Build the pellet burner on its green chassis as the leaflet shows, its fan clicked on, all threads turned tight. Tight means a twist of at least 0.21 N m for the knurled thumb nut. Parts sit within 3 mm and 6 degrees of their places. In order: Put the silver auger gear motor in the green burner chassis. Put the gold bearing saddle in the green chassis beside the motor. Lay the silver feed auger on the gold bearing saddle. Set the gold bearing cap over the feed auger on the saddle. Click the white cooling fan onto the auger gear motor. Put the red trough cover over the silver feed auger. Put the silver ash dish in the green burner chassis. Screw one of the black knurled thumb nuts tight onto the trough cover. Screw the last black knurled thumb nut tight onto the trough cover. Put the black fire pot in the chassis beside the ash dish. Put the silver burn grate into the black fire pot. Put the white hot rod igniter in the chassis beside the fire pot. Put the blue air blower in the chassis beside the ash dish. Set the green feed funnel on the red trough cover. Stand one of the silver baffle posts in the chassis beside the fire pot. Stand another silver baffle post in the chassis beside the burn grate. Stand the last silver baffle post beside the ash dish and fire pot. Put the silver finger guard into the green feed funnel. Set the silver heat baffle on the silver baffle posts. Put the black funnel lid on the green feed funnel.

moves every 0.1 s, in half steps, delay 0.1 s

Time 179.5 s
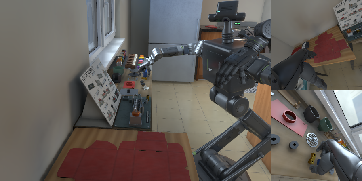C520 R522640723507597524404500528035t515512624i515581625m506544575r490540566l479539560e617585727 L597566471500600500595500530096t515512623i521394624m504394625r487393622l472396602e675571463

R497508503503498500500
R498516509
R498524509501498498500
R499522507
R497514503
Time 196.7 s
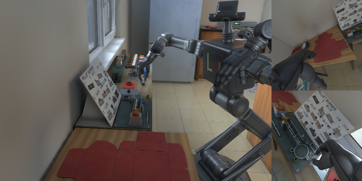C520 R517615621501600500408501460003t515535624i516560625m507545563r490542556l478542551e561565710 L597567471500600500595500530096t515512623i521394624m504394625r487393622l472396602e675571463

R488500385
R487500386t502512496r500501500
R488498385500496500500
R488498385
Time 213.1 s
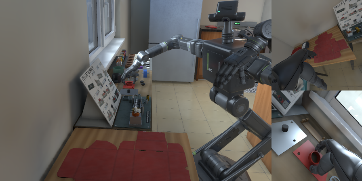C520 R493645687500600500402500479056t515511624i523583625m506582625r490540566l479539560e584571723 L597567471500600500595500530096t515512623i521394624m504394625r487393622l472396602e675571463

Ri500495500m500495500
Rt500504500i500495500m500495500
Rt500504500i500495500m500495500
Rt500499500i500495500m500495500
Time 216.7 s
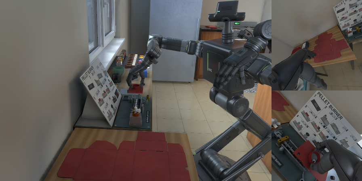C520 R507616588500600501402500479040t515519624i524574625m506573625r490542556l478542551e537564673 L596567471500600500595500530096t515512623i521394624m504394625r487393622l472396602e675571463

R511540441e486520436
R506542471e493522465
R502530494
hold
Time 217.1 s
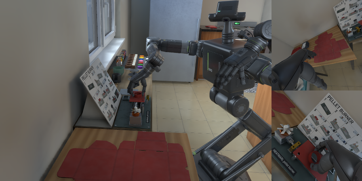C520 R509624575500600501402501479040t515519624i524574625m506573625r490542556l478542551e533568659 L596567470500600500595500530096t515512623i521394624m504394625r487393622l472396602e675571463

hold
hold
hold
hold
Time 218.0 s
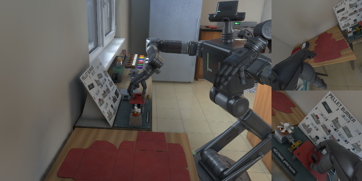C520 R509625575500600500402500479040t515519624i524574625m506573625r490542556l478542551e533568660 L596567471500600500595500530096t515512623i521394624m504394625r487393622l472396602e675571463

hold
R499498502501500498500
R499502502503500500500
R500506503503500500500
R502508501
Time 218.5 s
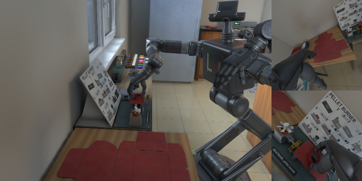C520 R509625575500600502402501479040t515519624i524574625m506573625r490542556l478542551e533568659 L596567471500600500595500530096t515512623i521394624m504394625r487393622l472396602e675571463

R502508501
R502510501
R502512504
R500510503
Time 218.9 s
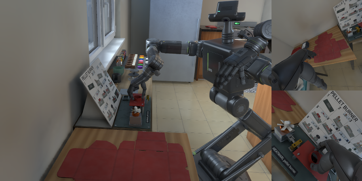C520 R509628575501600502402501479040t515519624i524574625m506573625r490542556l478542551e533569659 L596567471500600500595500530096t515512623i521394624m504394625r487393622l472396602e675571463

R500508503
R502508501
R500510503
R500510503
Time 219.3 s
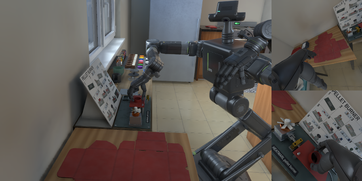C520 R509630575501600502402501479040t515519624i524574625m506573625r490542556l478542551e533571659 L596567471500600500595500530096t515512623i521394624m504394625r487393622l472396602e675571463

Rt502529492m501487496r500501500
R500504503
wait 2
Rt501517497i499492499m500493498
Rt500502500i500499500m500499500
R502502501t500499500i500501500m500501500
R502498501t500499500i500502500m500501500
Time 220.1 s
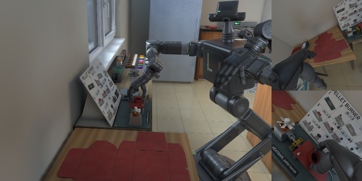C520 R509631575500600502402501479043t516516625i524575626m507574625r490543556l478542551e533571659 L597567471500600500595500530096t515512623i521394624m504394625r487393622l472396602e675571463

R502482504t500499500i500502500m500502500
R500464516500502500500t500498500i500502500m500502500
R499466554500504500500t500493500i500507500m500508500r500499502l500499501e509478547
R498484595500508500500t500489500i500512500m500512500r500500504l501498505e520486585
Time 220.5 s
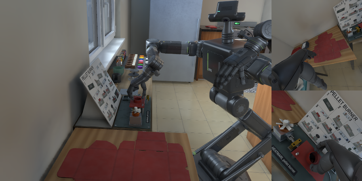C520 R509627577501600502402501480047t516515625i524577626m507577625r490543556l478542551e533570660 L596567470500600500595500530096t515512623i521394624m504394625r487393622l472396602e675571463

R496498631500512500500t500486500i500516500m500516500r500499504l501499504e532494614
R496506644498516499500t500485500i500516500m500516500r500497505l501499503e544502621
R495506648500518500500t500489500m500511500r500497504l500499504e555504623
R495506645500520500500r500498503l500499504e565502615
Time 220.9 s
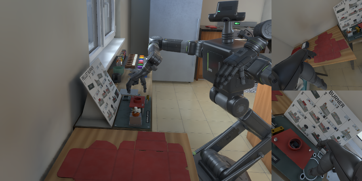C520 R508627605501600501400501490088t515495625i524599626m507598626r490540563l478539556e542568686 L596567471500600500595500530096t515512623i521394624m504394625r487393622l472396602e675571463

R495506645500522500500r500500502e574502610
R495508648500524500500r500500502l501500502e584504605
R494508649500524500500e590506595
R495508648500524500500r500501501e595504586
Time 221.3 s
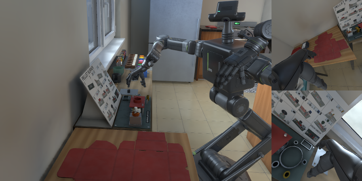C520 R507628630501600501400501504090t515494625i524599626m507599625r490539565l479539559e553569702 L597567471500600500595500530096t515512623i521394624m504394625r487393622l472396602e675571463

R493508647500526500500r500501501
R493508647500528500500
R493508647500528500500
R495506645500528500500
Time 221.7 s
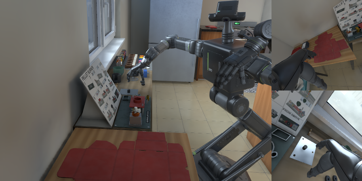C520 R506630659501600500402501522090t515494625i524599626m507599625r490540566l479539560e572570717 L597567471500600500595500530096t515512623i521394624m504394625r487393622l472396602e675571463

R495506645500528500500
R493508647502528501500
R492508645502528501500
R492508645502528501500e551502517
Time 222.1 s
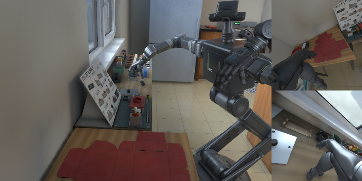C520 R505631688500600500408500540090t515494625i524599626m507599625r490540566l479539560e589570725 L597567471500600500595500530096t515512623i521394624m504394625r487393622l472396602e675571463

R493508647500528500500e542506512
R493508647500528500500
R493506647500526500500
R493506644502526501500
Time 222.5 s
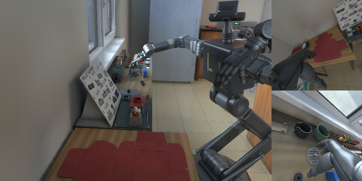C520 R504633721501600500419501558090t515494625i524599626m507599625r490540566l479539560e599570727 L597566471500600500595500530096t515512623i521394624m504394625r487393622l472396602e675571463

R494506642502524501500
R495508645502522501500
R493508644502520501500
R492506643502520501500
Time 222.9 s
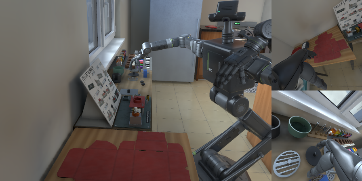C520 R503635750500600500428500570090t515494625i524599626m507599625r490540566l479539560e598570727 L597566471500600500595500530096t515512623i521394624m504394625r487393622l472396602e675571463

R492506635502518501500
R493510623500514500500
R493520591500510500500
R493526560503506500500
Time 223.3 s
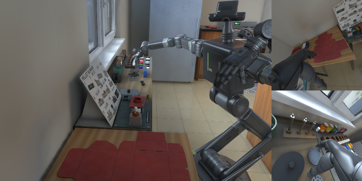C520 R502637772500600499435501576090t515494625i524599626m507599625r490540566l479539560e591570725 L597566471500600500595500530096t515512623i521394624m504394625r487393622l472396602e675571463

R497520529503504500500
hold
hold
R500498497502500501500
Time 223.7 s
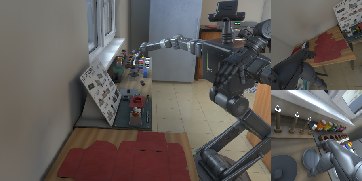C520 R502640778500600500437500578090t515494625i524599626m507599625r490540566l479539560e584571723 L597566471500600500595500530096t515512623i521394624m504394625r487393622l472396602e675571463

hold
hold
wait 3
R498498496
R498498493
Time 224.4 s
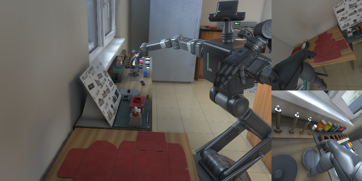C520 R502641778500600500437500578090t515494625i524599626m507599625r490540566l479539560e584571723 L597566471500600500595500530096t515512623i521394624m504394625r487393622l472396602e675571463

hold
R500496497
hold
hold
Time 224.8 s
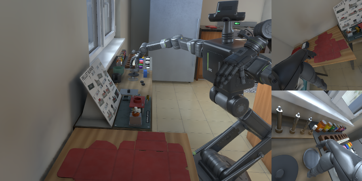C520 R502640777500600500437500578090t515494625i524599626m507599625r490540566l479539560e584571723 L597566471500600500595500530096t515512623i521394624m504394625r487393622l472396602e675571463

R497508500
R496518502
R497524500
R500522500
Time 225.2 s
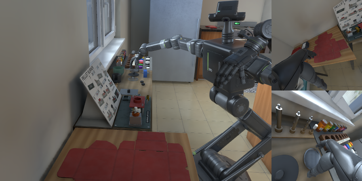C520 R501643778500600500437500578090t515494625i524599626m507599625r490540566l479539560e583572723 L597566471500600500595500530096t515512623i521394624m504394625r487393622l472396602e675571463

R500514500
R500504500
hold
hold
R500498497t500503500i499496500m500495500
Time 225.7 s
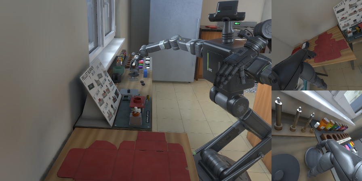C520 R501646778500600500437500578090t515494625i524599626m507599625r490540566l479539560e582572722 L597566471500600500595500530096t515512623i521394624m504394625r487393622l472396602e675571463

R498500496
Rt500503500i500496500m500495500
Rt500503500i500497500m500495500
Ri500497500m500495500
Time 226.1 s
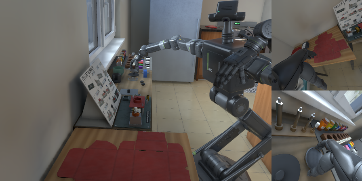C520 R501646778500600500437500578080t516498625i524594626m507593625r490540566l479539560e582572722 L597566471500600500595500530096t515512623i521394624m504394625r487393622l472396602e675571463

Rt499503500i500497500m500495500
Rt499498500i500497500m500501500
Ri500496500
hold
Rt500505501i500499500m500497500
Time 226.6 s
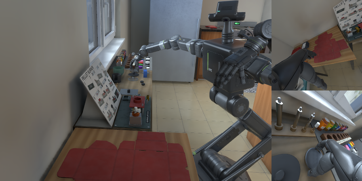C520 R501646778500600500437500578080t515496625i524591626m507592625r490540566l479539560e582572722 L597566471500600500595500530096t515512623i521394624m504394625r487393622l472396602e675571463

Rt501514501i500496500m499492499r500500497l500500498
Rt501522501i499492500m499489499l501500497
Rt501521501i499490501m500490499r500500497
R501492498t500521500i499488500m500488499r500500497l501501497
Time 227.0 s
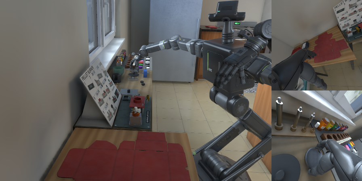C520 R501646778500600500437500578075t515500625i523590625m506590625r490540563l479539558e582572722 L597566471500600500595500530096t515512623i521394624m504394625r487393622l472396602e675571463

R501472498500498500500r500500497
R500448494r500500497l500500498
R501424477500494500500i499490500m500490499r500500497l500500498
R502410452500492500500
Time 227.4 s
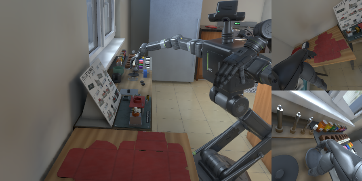C520 R501638776500600500436500577074t515499625i524589626m506589625r490540560l479540554e586571724 L597566471500600500595500530096t515512623i521394624m504394625r487393622l472396602e675571463

R507416424500490500500r500501498l500501498
R506434400500488500500
R506458385500486500500
R506478379500486500500r500501498l500501499
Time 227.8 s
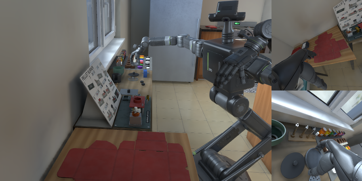C520 R502625762500600500431499572074t515499625i523589626m506589625r490541558l479540552e595569727 L597566471500600500595500530096t515512623i521394624m504394625r487393622l472396602e675571463

R506492376498484499500e529504506
R507498375498484499500
R505500373498482499500r499502499l500501499
R507502375498482499500
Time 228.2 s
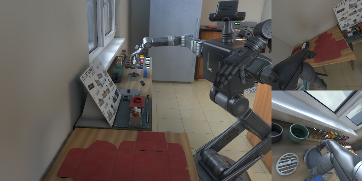C520 R504624735499600501423499564074t515499625i523589626m506589625r490542556l478542551e602569728 L597566471500600500595500530096t515512623i521394624m504394625r487393622l472396602e675571463

R506500376498482499500
R507500375498482499500
R508500376498480499500
R507498377498480499500
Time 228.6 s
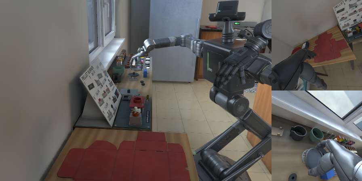C520 R505624713499600500416499555074t515499625i523589626m506589625r490543556l478542551e600568728 L597566471500600500595500530096t515512623i521394624m504394625r487393622l472396602e675571463

R506498379500480500500
R507498377500480500500
R506500376498480499500
R506500376498480499500
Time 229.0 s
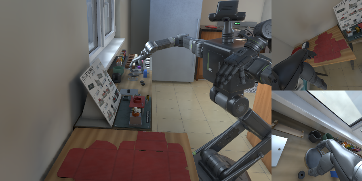C520 R507624686499600500409499541074t515499625i523589626m506589625r490543556l478542551e591569726 L597566471500600500595500530096t515512623i521394624m504394625r487393622l472396602e675571463

R506500379500480500500
R507498377500480500500
R507498377500482500500
R507498377498482499500e417502456
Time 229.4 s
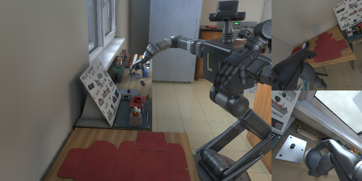C520 R508624665499600500405499530074t515499625i523589626m506589625r490543556l478542551e581570722 L597567471500600500595500530096t515512623i521394624m504394625r487393622l472396602e675571463

R507500380498482499500
R506496379500482500500
R507500377500484500500
R507502377500486500500e414504425
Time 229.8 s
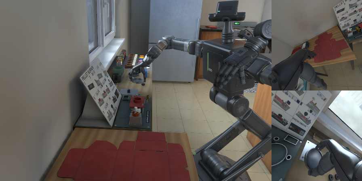C520 R509624641500600500402500519074t515499625i523589626m506589625r490543556l478542551e565571712 L597567471500600500595500530096t515512623i521394624m504394625r487393622l472396602e675571463

R507510380498486499500e421504417
R508520386498488499500t499521500m501490499e429512413
R507544399500488500500e441524418
R505564420500490500500e456530428
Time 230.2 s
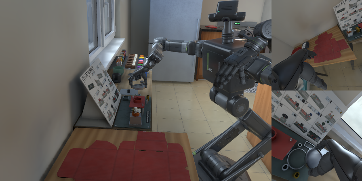C520 R510627618500600500400500510074t514499625i524589626m507589625r490543556l478542551e549572696 L596567471500600500595500530096t515512623i521394624m504394625r487393622l472396602e675571463

R503568453499492502500
R501556480
R501532498t502521501
hold
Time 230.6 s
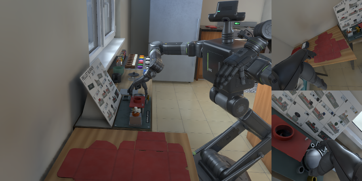C520 R511639609500600500400500505074t513499625i524589626m507589625r490543556l478542551e543578686 L596567471500600500595500530096t515512623i521394624m504394625r487393622l472396602e675571463

hold
R502498501
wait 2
R500498503
R500498506
hold
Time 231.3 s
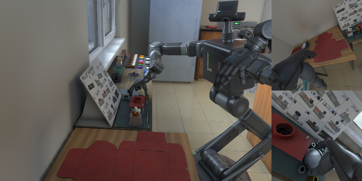C520 R511640609499600500400499505075t514499625i524589626m507589625r490543556l478542551e543579686 L596567471500600500595500530096t515512623i521394624m504394625r487393622l472396602e675571463

hold
hold
hold
R499500502501498498500t502522501m499490499
R497504500
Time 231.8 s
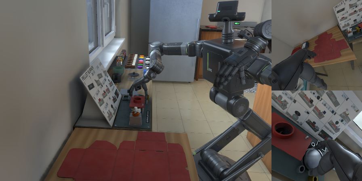C520 R511640609499600500400499505075t514499625i524589626m507589625r490543556l478542551e543579686 L596567471500600500595500530096t515512623i521394624m504394625r487393622l472396602e675571463

R498508499
R500508500
R502508501
R500508503
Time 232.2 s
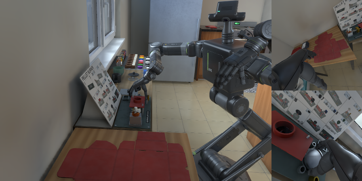C520 R511642609500600500400500505074t515499625i523589626m506589625r490543556l478542551e543580686 L596567471500600500595500530096t515512623i521394624m504394625r487393622l472396602e675571463

R502510501
R500510500
R500510500
R502512501500500500500
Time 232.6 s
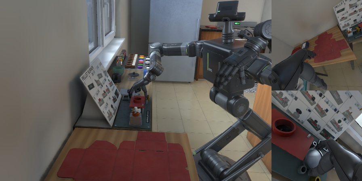C520 R510644609499600500400499505074t515499625i523589626m506589625r490543556l478542551e543581686 L597567471500600500595500530096t515512623i521394624m504394625r487393622l472396602e675571463

hold
hold
R499500502498500499500
Rt500522500m501491500
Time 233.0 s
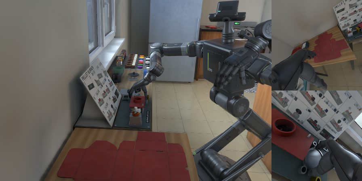C520 R510644609498600500400498505074t515499625i523589626m506589625r490543556l478542551e543581685 L597567471500600500595500530096t515512623i521394624m504394625r487393622l472396602e675571463

hold
R500500503501500498500
hold
hold
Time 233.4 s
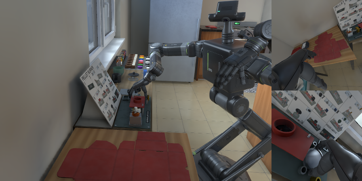C520 R510644609499600500400499505074t515500625i524589626m506589625r490543556l478542551e543581685 L597567471500600500595500530096t515512623i521394624m504394625r487393622l472396602e675571463

R502500501t500513501i499494500m500494500
Rt500502500i500499500m500499500
Rt500499500i500501500m500501500
R500498503t500499500i500501500m500501500
